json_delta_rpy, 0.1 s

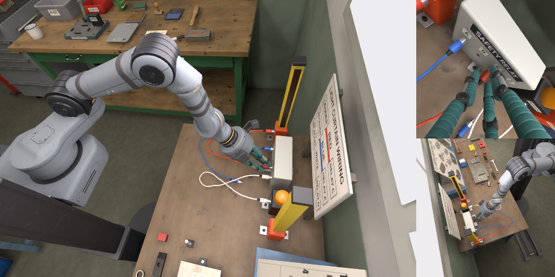R 248 -586 65, 0 -60 -80, 0 -80 60, 25. Base. Camera -110 -546 794, 51 22 -83, 20 -97 -13

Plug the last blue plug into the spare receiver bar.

{"arm": {"position": {"x": -0.4, "y": 5.3, "z": 5.5}}}
